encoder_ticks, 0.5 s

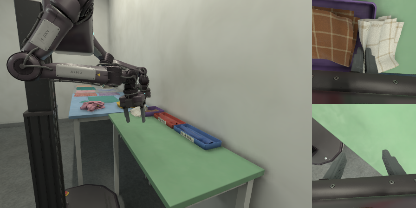R joints -36 2 4 126 -22 -78 -30, 303 -220 127, 17 0 -98, 76 -64 13, 71. L joints 42 32 -49 55 -72 -37 2, 524 284 71, 0 0 -100, -100 -1 0, 4. Torso joints 871. Base. Camera 79 -933 365, 41 89 -21, 91 -41 3
1634,2073,2089,3477,1799,1157,1710,71,2520,2417,1491,2678,1233,1629,2076,4,871,0,0,2048

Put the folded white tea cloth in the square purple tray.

1634,2073,2089,3477,1799,1157,1710,71,2565,2376,1475,2582,1293,1642,2006,5,871,0,0,2048
